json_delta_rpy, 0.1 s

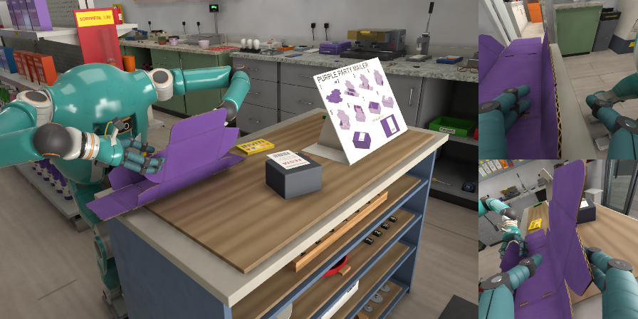R 623 -104 161, 8 90 -42, 95 -20 -24, 48, tips 0 -33 145, 12 33 147, -12 32 147. L 414 95 32, -7 -86 -50, -99 14 -10, 85, tips 0 52 145, 12 -51 147, -12 -50 147. Base. Camera 1403 -489 513, -69 59 -41, 67 74 -5

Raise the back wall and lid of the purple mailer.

{"right": {"position": {"x": -18.1, "y": -2.3, "z": 2.7}, "rotation": {"roll": -1.1, "pitch": -3.7, "yaw": 2.3}, "grip": 0.37, "index": {"index_x": 0.0, "index_y": -1.2, "index_z": 0.2}}, "left": {"grip": 0.69}}
